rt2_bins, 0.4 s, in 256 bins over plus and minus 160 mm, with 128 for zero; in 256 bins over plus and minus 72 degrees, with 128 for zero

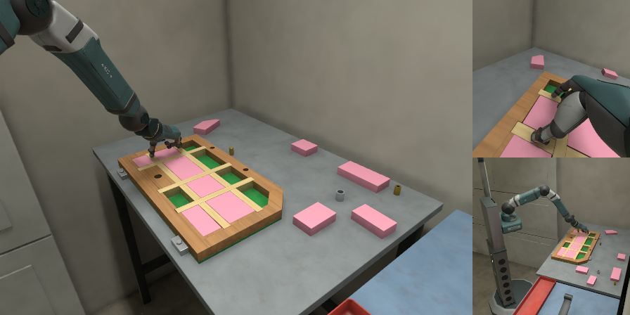R 714 -201 46, 36 29 -89, 62 -78 0, 56, tips 15 -2 124, 15 96 125, 6 44 74. Base. Camera -225 -505 524, 88 7 -48, 5 -100 -5

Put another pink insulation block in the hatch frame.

0 119 155 151 118 131 143 95 128 125 128 128 130 128 128 128 128 128 128 128
